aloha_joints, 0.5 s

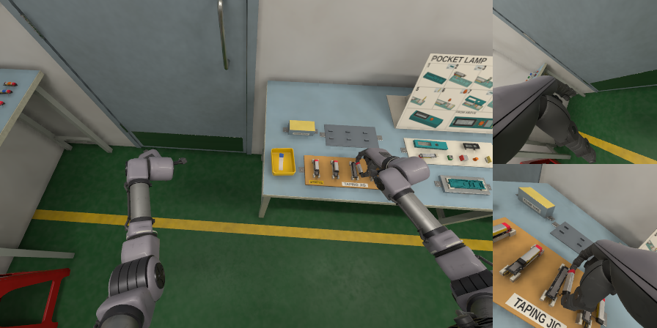R joints -13 45 91 33 -43 26, 420 -549 860, 0 6 -100, 95 -31 -2, 31, tips 15 13 125, 23 73 126, 5 44 67, -12 41 59, -27 38 54. L joints 33 -1 52 150 50 -150, 663 219 833, 3 20 -98, -93 -34 -10, 96, tips 15 12 123, 26 -105 124, 5 -106 125, -16 -106 122, -40 -102 103. Torso joints 554. Base. Camera 218 -18 1644, 40 -12 -91, -29 -96 0
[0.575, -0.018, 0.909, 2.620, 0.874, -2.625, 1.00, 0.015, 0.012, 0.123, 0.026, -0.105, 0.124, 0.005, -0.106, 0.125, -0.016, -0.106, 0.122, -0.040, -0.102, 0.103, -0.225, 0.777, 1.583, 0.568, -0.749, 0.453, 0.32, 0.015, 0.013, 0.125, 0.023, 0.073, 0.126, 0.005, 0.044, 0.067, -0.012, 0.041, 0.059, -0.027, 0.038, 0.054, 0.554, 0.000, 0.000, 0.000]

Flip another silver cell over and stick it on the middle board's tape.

[0.575, -0.018, 0.910, 2.621, 0.874, -2.625, 1.00, 0.015, 0.012, 0.123, 0.026, -0.105, 0.124, 0.005, -0.106, 0.125, -0.016, -0.106, 0.122, -0.040, -0.102, 0.103, -0.214, 0.707, 1.606, 0.327, -0.829, 0.652, 0.17, 0.016, 0.019, 0.124, 0.023, 0.066, 0.125, 0.005, 0.044, 0.067, -0.011, 0.041, 0.060, -0.027, 0.038, 0.054, 0.554, 0.000, 0.000, 0.000]
